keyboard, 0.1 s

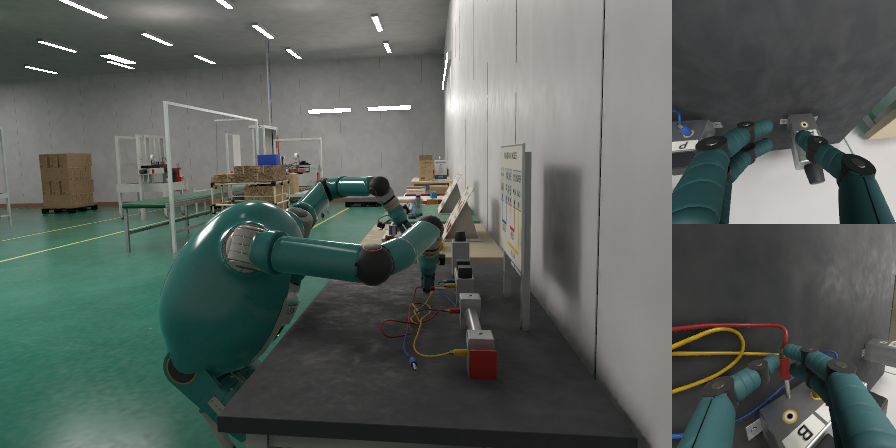R 261 386 1631, 6 81 58, 20 -58 79, 6, tips 0 -13 145, 12 7 146, -12 12 146. L 272 297 1935, 54 84 8, 13 -18 98, 24, tips 0 21 146, 12 -20 147, -12 -20 146. Base. Camera 438, 0 12 99, 100 3 0

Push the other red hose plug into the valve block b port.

R> d7 f1 s1 x6
